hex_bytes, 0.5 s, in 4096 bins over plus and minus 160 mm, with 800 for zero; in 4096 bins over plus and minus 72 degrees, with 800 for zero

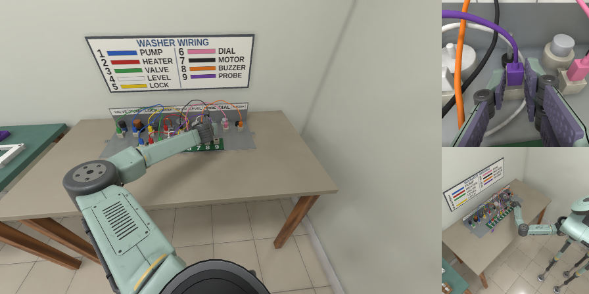R -52 498 718, 6 47 88, 100 -6 -4, 21. Base. Head -5 42. Camera 550, 0 67 74, 100 0 0

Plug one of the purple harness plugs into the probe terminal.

86D8046EA800800800C18800800800800800
